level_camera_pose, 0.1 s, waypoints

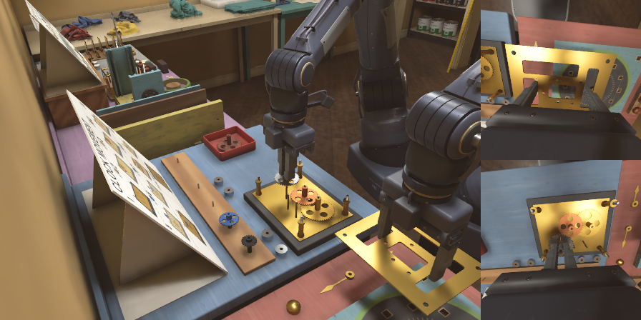R 75 457 639, 0 100 0, 50 0 -87, 11. L 240 448 400, 0 100 0, 50 0 -87, 88. Base. Camera 553, -3 55 83, 100 5 0
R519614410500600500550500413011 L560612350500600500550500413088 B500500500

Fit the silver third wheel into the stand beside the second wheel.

R519616410500600500549500413000 L560612350500600500549500413078
